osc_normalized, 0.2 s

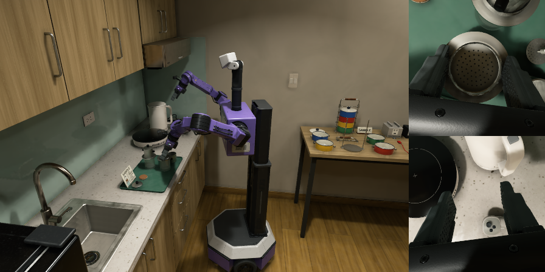R 460 -495 1133, 53 -22 -82, -38 -92 0, 55. L 515 88 927, 49 -4 -87, -8 -100 0, 65. Base. Camera 325 1631 1705, -4 -92 -39, -100 5 -2

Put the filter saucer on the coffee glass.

[0.000, 0.000, 0.000, 0.000, 0.000, 0.000, -0.18, 0.000, 0.000, 0.000, 0.000, 0.000, 0.000, -0.59, 0.000, 0.000, 0.000]
